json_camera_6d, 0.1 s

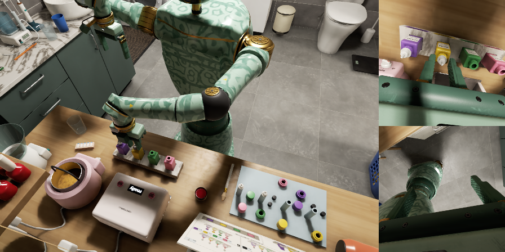R -304 -310 918, 4 61 79, -84 -41 36, 110. L -207 73 840, 4 62 79, 93 25 -25, 26. Base. Camera 805, -4 -61 -79
{"right": {"position": [-0.304, -0.310, 0.918], "rotation": [-0.541, 0.678, -0.498, -0.840, -0.407, 0.360], "gripper": 0.110}, "left": {"position": [-0.207, 0.073, 0.840], "rotation": [0.352, -0.745, 0.566, 0.935, 0.251, -0.251], "gripper": 0.026}, "base": [0.000, 0.000, 0.000]}

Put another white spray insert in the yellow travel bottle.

{"right": {"position": [-0.304, -0.310, 0.918], "rotation": [-0.541, 0.677, -0.498, -0.840, -0.407, 0.360], "gripper": 0.110}, "left": {"position": [-0.207, 0.072, 0.839], "rotation": [0.350, -0.746, 0.567, 0.936, 0.251, -0.249], "gripper": 0.026}, "base": [0.000, 0.000, 0.000]}
